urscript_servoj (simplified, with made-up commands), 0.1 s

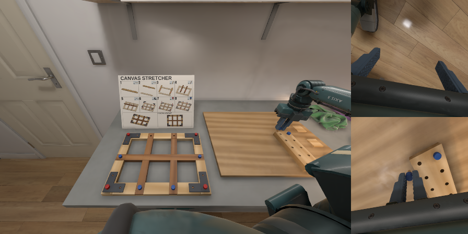R joints 88 89 -98 68 -87 81 13, 341 -667 921, 0 0 -100, -57 -82 0, 13. L joints -15 31 -54 40 -145 8 -154, 21 369 402, 1 -1 -100, -1 100 -1, 110. Torso joints 403. Base. Head -20 39. Camera 109 -29 1342, 73 -27 -63, -34 -94 0
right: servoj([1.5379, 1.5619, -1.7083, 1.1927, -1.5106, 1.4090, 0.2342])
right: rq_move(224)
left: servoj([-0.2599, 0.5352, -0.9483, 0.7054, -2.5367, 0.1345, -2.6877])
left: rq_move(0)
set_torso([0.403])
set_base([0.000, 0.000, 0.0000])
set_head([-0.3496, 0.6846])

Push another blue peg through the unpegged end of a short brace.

right: servoj([1.5373, 1.5611, -1.6750, 1.3579, -1.5429, 1.4365, 0.4029])
right: rq_move(255)
set_base([0.000, 0.000, 0.0001])
set_head([-0.3470, 0.6856])
